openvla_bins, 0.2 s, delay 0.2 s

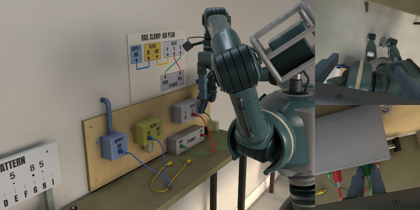R 233 31 1705, -23 85 47, 64 -23 73, 14. L 168 -41 964, 3 96 27, 64 -22 73, 110. Base. Camera 677, -3 -96 -27

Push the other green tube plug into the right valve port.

129 128 127 127 128 128 0 128 128 128 128 128 128 255 128 128 128
